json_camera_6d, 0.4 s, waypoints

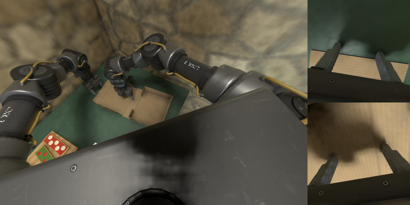R -196 -43 752, 0 43 90, 92 35 -17, 89. L -425 -101 780, -3 45 89, 44 -80 41, 70. Base. Head -19 65. Camera 674, 0 -43 -90
{"right": {"position": [-0.196, -0.043, 0.752], "rotation": [0.384, -0.835, 0.396, 0.923, 0.346, -0.165], "gripper": 0.089}, "left": {"position": [-0.425, -0.101, 0.780], "rotation": [-0.898, -0.405, 0.174, 0.440, -0.798, 0.412], "gripper": 0.070}, "base": [0.000, 0.000, 0.000], "head": [-0.333, 1.127]}

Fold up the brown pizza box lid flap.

{"right": {"position": [-0.197, -0.040, 0.759], "rotation": [0.384, -0.834, 0.397, 0.924, 0.346, -0.165], "gripper": 0.090}, "left": {"position": [-0.416, -0.097, 0.778], "rotation": [-0.889, -0.417, 0.188, 0.456, -0.835, 0.307], "gripper": 0.070}, "base": [0.000, 0.000, 0.000], "head": [-0.333, 1.127]}
